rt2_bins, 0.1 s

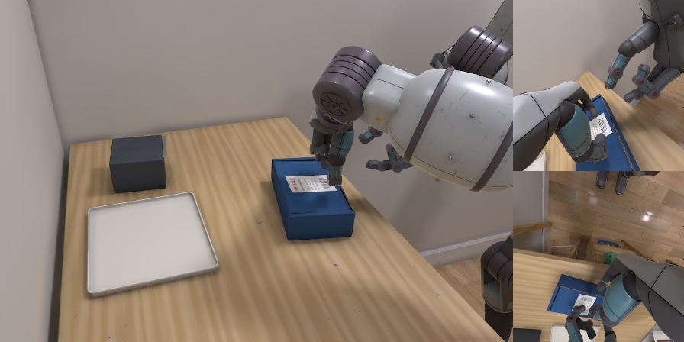R 544 -113 917, 91 -24 -33, -24 32 -92, 19, tips 21 30 153, 23 86 155, 9 54 93. L 639 -112 885, 1 -2 -100, 23 97 -1, 23, tips 22 -28 142, 24 -88 142, 9 -54 91. Base. Camera 1017 542 1321, -29 -81 -50, -94 33 1

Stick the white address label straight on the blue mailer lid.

0 127 125 132 128 128 128 182 128 126 128 128 130 128 128 128 128 128 143 136 128 128 128 174 128 129 128 128 127 129 128 128 129 128 128 128
